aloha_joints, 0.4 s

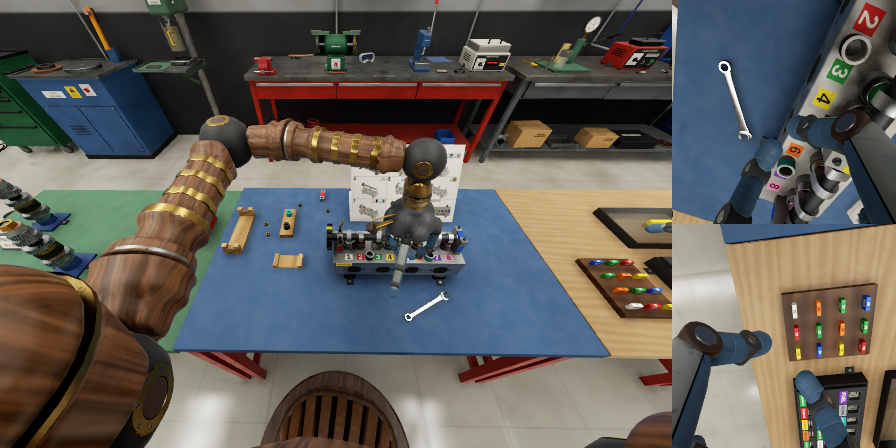R joints 93 107 -95 83 107 -87 31, 500 -796 257, 0 0 -100, 74 -67 0, 39, tips 0 -29 179, 145 0 158, 0 29 178, -140 0 163. L joints 17 92 -88 114 95 -85 -7, 497 -118 171, -6 -10 -99, 24 96 -11, 13, tips 0 17 179, 136 0 165, 0 -15 178, -135 0 166. Torso joints 270. Base. Head 10 48. Camera 113 9 692, 65 12 -75, 18 -98 0
[0.290, 1.604, -1.536, 1.984, 1.661, -1.478, -0.128, 0.07, 0.000, 0.017, 0.179, 0.136, 0.000, 0.165, 0.000, -0.015, 0.178, -0.135, 0.000, 0.166, 1.625, 1.859, -1.658, 1.448, 1.866, -1.520, 0.536, 0.20, 0.000, -0.029, 0.179, 0.145, 0.000, 0.158, 0.000, 0.029, 0.178, -0.140, 0.000, 0.163, 0.270, 0.000, 0.000, 0.000, 0.176, 0.841]

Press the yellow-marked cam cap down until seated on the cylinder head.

[0.285, 1.662, -1.513, 1.966, 1.717, -1.489, 0.092, 0.34, 0.000, 0.046, 0.179, 0.146, 0.000, 0.157, 0.000, -0.045, 0.180, -0.146, 0.000, 0.158, 1.624, 1.865, -1.653, 1.444, 1.871, -1.526, 0.534, 0.20, 0.000, -0.029, 0.179, 0.145, 0.000, 0.158, 0.000, 0.029, 0.178, -0.146, 0.000, 0.157, 0.265, 0.000, 0.000, 0.000, 0.176, 0.841]
